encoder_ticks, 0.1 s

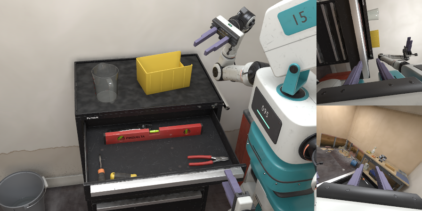R joints 16 57 76 139 -63 97 0, 282 -314 470, 84 51 -19, 54 -79 30, 44. L joints 62 59 -123 120 -152 -36 -80, 239 11 90, 0 -100 -2, 0 -2 100, 54. Torso joints 402. Camera 692 871 1123, -16 -78 -60, -98 18 3
2229,2691,2917,3633,1333,3156,2046,44,2752,2723,647,3416,318,1642,1132,54,402

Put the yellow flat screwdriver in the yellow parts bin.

2179,2651,2827,3621,1252,3142,2005,43,2829,2782,615,3474,279,1641,1197,90,402
